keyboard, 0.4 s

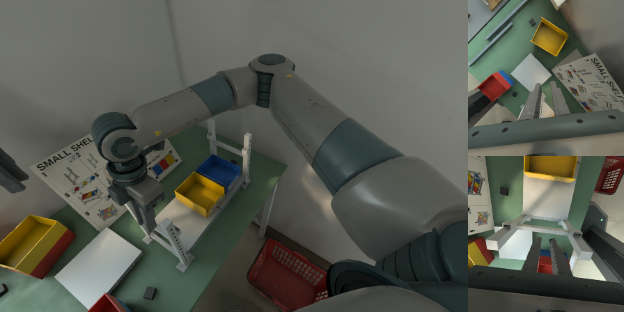R -220 479 241, -8 99 -11, 83 0 -55, 22. L -480 354 274, 0 100 0, -44 0 90, 22. Base. Head -26 45. Camera 701, 0 71 71, 100 0 0

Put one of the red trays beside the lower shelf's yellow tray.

R> a51 f32 s76 k2 e1 j2
